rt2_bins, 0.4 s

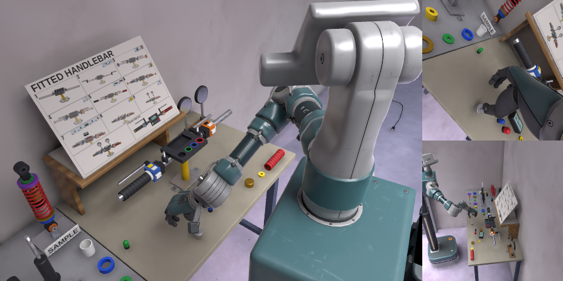R 437 -184 99, 1 -17 -99, 99 17 -2, 46, tips 15 16 124, 24 78 125, 6 77 125, -10 40 66, -21 39 60. Base. Camera 26 329 924, 40 -67 -62, -87 -49 -3

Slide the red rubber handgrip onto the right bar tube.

0 128 128 128 128 128 128 131 128 128 128 128 128 128 128 128 128 128 128 128 128 128 128 145 76 113
